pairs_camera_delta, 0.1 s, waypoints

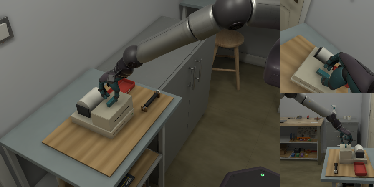R -115 13 1185, 5 78 62, -85 -30 44, 28, tips 15 25 125, 23 69 126, 6 68 126, -10 40 66, -21 39 59. Camera 1732, -5 -78 -62

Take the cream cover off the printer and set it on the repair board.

position x=+1 y=+12 z=+12 rotation rx=+0.0 ry=+0.0 rz=+0.1 grip=-9 thumb thumb_x=+0 thumb_y=+5 thumb_z=+0 index index_x=+0 index_y=-6 index_z=+0 middle middle_x=+0 middle_y=-6 middle_z=+0 ring ring_x=+0 ring_y=+0 ring_z=-1 little little_x=+0 little_y=+0 little_z=-1
